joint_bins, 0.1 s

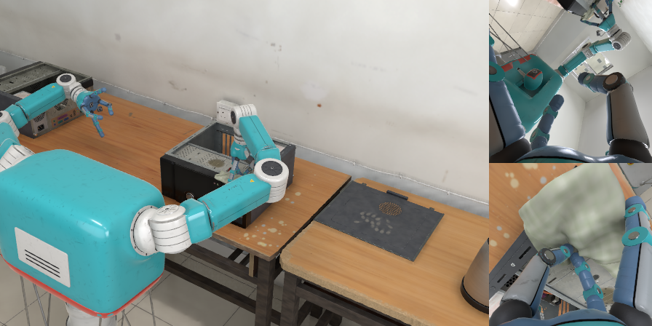R joints 90 43 -62 77 90 -101 -37, 549 -175 163, 0 -1 -100, 0 100 -1, 0, tips 0 -5 125, 78 0 121, 0 8 125, -80 0 121. L joints 48 76 -27 79 -21 91 13, 454 331 273, -13 -97 -21, 99 -13 0, 30, tips 0 22 123, 96 0 108, 0 -21 123, -96 0 108. Torso joints 325. Camera -761 -968 1137, 73 44 -52, 53 -85 3

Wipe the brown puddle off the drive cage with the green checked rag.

128 128 128 128 128 128 128 0 128 128 128 127 128 128 128 128 128 127 128 127 128 128 128 128 128 128 128 61 128 128 128 128 128 128 128 128 128 128 128 128 128
